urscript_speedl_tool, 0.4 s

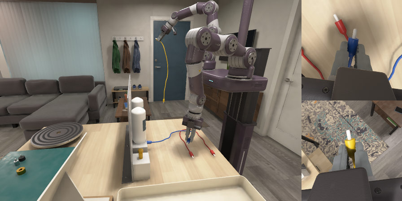R 77 -91 1420, -60 75 29, 43 0 90, 15. L 205 450 677, -11 99 -6, -87 -7 50, 15. Base. Camera 540, 0 33 95, 100 1 0

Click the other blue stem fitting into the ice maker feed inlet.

speedl(in_tool([0.000, 0.001, 0.000, 0.00, 0.00, 0.00]), a=5) # right
rq_move(255) # right
speedl(in_tool([-0.095, 0.164, 0.003, 0.10, -0.21, 0.67]), a=5) # left
rq_move(254) # left
set_base([0.000, 0.000, 0.000])
